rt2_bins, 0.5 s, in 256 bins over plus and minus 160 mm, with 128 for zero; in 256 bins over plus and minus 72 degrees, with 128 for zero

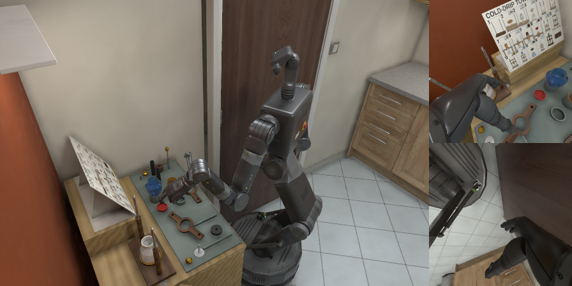R 91 -197 717, -81 -41 -42, 54 -26 -80, 96, tips 15 -12 123, 21 106 124, 4 106 125, -13 107 122, -28 104 102. L 241 572 1043, 23 -25 -94, -60 -80 6, 96, tips 15 10 124, 24 -103 125, 6 -104 125, -10 -40 66, -21 -39 60. Base. Camera -422 1314 2055, 42 -68 -59, -85 -53 0

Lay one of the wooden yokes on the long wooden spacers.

0 128 128 128 128 128 128 0 128 128 128 128 128 128 128 128 128 128 128 128 128 128 128 127 106 101 131 140 125 0 128 128 128 128 128 128 128 128 128 128 128 128 128 128 128 128 128 128
